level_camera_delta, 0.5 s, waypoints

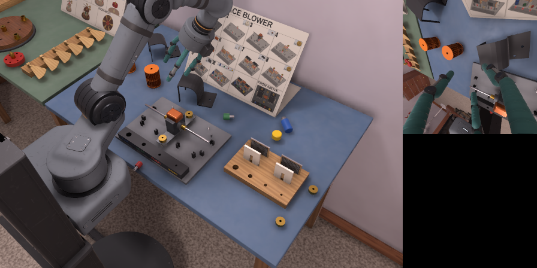R -121 794 970, -50 87 6, 85 47 23, 83. Base. Camera 940, -3 76 65, 100 3 0

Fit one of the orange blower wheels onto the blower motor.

R459508575554451540505
